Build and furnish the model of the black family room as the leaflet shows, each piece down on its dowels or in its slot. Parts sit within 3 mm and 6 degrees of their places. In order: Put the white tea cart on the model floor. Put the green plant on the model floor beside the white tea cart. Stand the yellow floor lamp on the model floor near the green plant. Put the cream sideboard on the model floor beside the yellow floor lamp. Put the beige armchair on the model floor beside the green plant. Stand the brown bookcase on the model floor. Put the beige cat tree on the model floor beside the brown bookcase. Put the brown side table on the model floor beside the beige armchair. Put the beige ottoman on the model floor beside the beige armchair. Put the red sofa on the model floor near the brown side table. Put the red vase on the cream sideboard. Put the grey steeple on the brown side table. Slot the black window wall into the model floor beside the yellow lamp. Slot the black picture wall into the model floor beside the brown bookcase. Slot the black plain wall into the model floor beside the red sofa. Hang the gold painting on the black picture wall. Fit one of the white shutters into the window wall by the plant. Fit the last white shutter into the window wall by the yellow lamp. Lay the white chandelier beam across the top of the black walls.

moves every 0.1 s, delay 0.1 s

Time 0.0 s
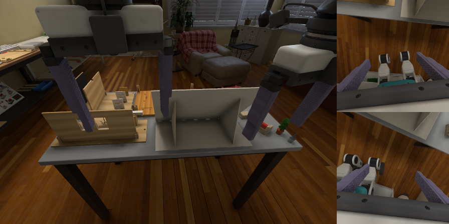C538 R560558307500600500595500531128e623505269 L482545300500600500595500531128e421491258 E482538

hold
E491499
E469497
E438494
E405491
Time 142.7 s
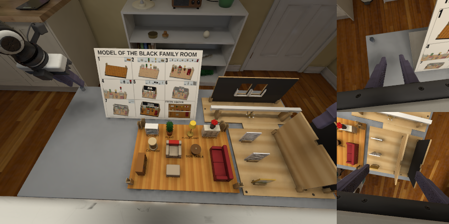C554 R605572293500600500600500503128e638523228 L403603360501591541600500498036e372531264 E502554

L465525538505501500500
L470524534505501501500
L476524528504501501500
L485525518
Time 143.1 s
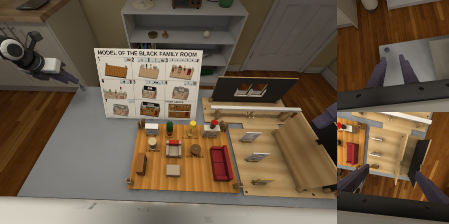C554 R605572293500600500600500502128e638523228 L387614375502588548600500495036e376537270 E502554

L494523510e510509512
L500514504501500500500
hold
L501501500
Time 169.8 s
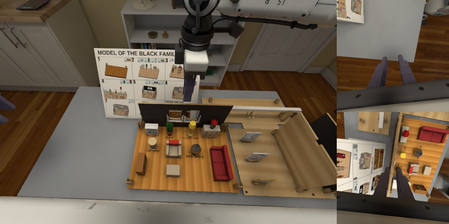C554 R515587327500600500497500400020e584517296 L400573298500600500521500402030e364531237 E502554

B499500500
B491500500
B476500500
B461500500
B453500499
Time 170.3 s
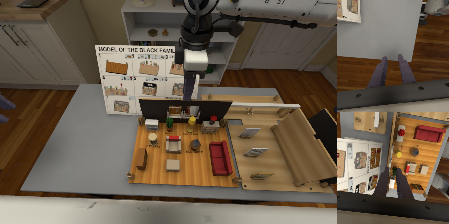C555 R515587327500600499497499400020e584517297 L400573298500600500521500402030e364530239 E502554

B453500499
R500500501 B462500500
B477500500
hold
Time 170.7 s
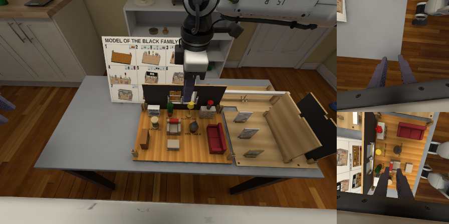C554 R515587327500600500498500400020e584517298 L400572298500600500521500402030e364531240 E502554

hold
hold
hold
hold
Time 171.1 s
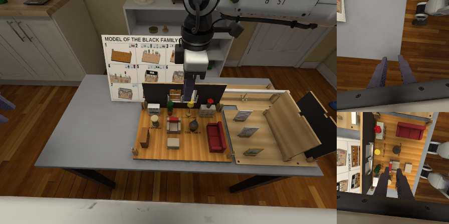C554 R515587327500600500497500400020e584517296 L400573298500600500521500402030e364531237 E502554

hold
hold
R516500499500495500500
R532501497500489500500
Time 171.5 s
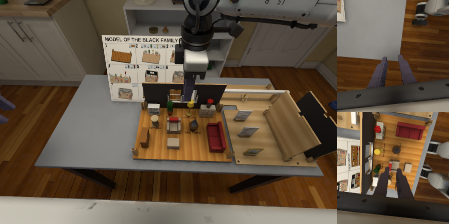C554 R516587327500600500499500400020e584517296 L400573298500600500521500402030e364531237 E502554

R544501496500484500500
R551501496500480500500
R556501496500476500500
R560502495499472499500
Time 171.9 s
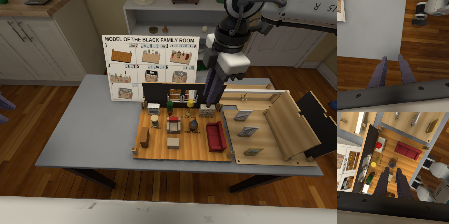C554 R536587326499600501525501403020e600519290 L400573298500600500521500402030e364531237 E502554

R562502495499468499500e540507468
R562502495500467499500e537506465
R561501495500467499500e533506464
R561501495499466499500
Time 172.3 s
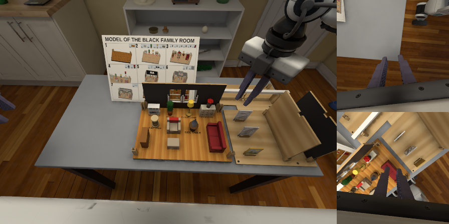C554 R564588323499600501567501426020e618522275 L400572298500600500521500402030e364531237 E502554

R561501495499467499500
R561502495500468499500
R560502496500470500500
R558502496500474499500
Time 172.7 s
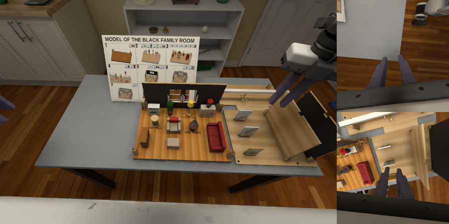C554 R591589322499600500594501466020e630526260 L400572298500600500521500402030e364531237 E502554

R552503496500479499500
R543506496500483499500
R529514498500490499500
R515519499500496499500
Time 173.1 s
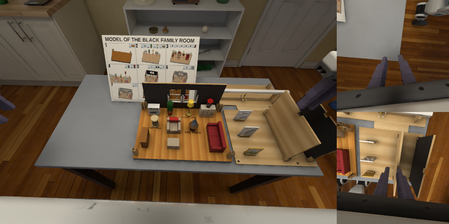C554 R612591320499600500600501495020e634529249 L400572298500600500521500402030e364531237 E502554

R505513500500498499500
hold
hold
R500500500
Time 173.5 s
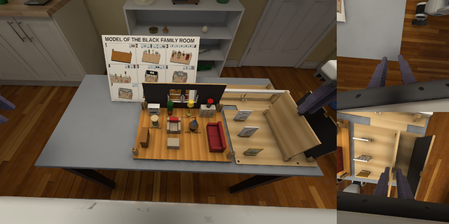C554 R614595320500600500600500498020e635531248 L400572298500600500521500402030e364531237 E502554

R500502500
R500510500e500498499
R500519500
R500524500
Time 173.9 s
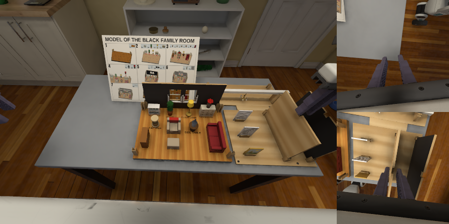C554 R614600320500600500600500498020e635531248 L400573298500600500521500402030e364531237 E502554

R500525500
R500521500
R500516500
R500509500
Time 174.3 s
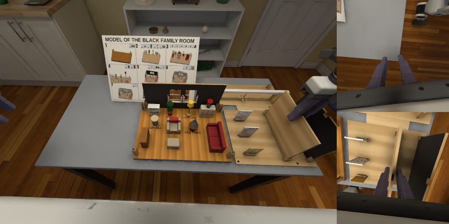C554 R614609320500600500600500498020e635533248 L400573298500600500521500402030e364531237 E502554

hold
hold
R500500500500500500480
hold
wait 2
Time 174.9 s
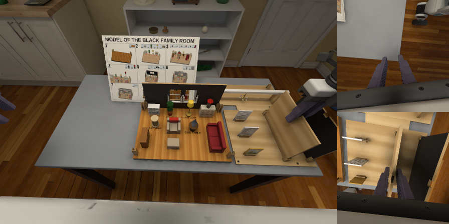C554 R614610320500600500600500497018e635533248 L400573298500600500521500402030e364531237 E502554

hold
hold
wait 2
R500486499
R500472499
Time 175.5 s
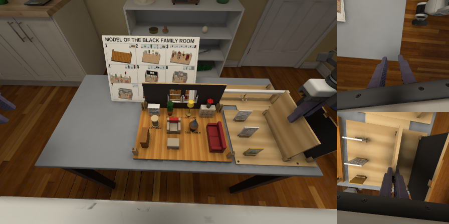C554 R614610320500600500600500497006e635533248 L400573298500600500521500402030e364531237 E502554

R500466500
R500466500
R497467500
R493468499
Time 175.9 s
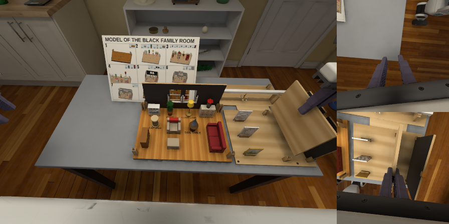C554 R614593319500600500600500497006e635530248 L400573298500600500521500402030e364531237 E502554

R484471498
R473476496
R462485493e496491509
R454493492e495491511
